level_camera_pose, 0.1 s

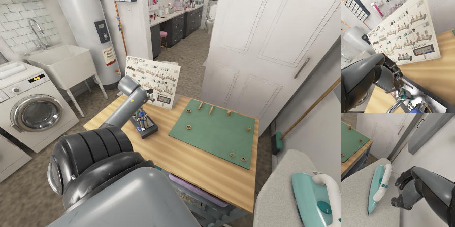R 525 438 9, 0 100 0, 69 0 73, 34, tips 17 21 123, 26 72 125, 6 72 125, -15 72 121. L -170 511 602, 1 100 6, 13 6 -99, 6, tips 17 -34 123, 24 -57 125, 6 -57 124, -14 -43 57. Base. Head 54 45. Camera 1546, 0 71 71, 100 0 0
R631609252500600500569500573034t500500500i500500500m500500500r500500500 L457628401501600506513506401006t500500500i500500500m500500500r500500500 B500500500 E500500

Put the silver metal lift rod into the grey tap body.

R631609252500600500569500573035 L457628401501600507514506401000t501489497i499506498m500504498r500501500 E501500
